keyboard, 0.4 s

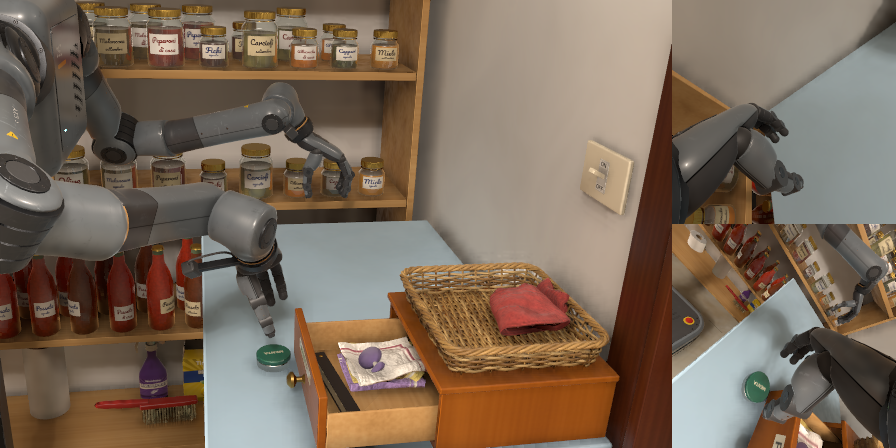R -89 537 994, 27 96 5, -18 0 98, 74, tips 17 2 123, 28 92 124, 6 92 124, -17 92 121. L -2 504 1508, 0 100 -1, -96 0 -28, 62, tips 17 -7 123, 27 -86 124, 6 -86 125, -16 -86 121. Base. Camera 630, 1 36 93, 100 -4 0

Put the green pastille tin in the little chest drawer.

R> d6 f37 w1 L> x1
